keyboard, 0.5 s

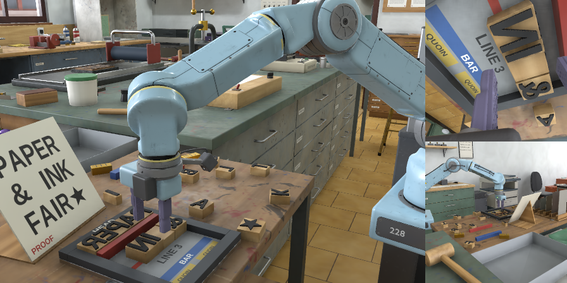R -79 323 587, 1 100 1, -77 0 64, 53. Base. Camera 388, 0 30 95, 100 0 0

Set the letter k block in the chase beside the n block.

> d71 r3 w75 i1 e54
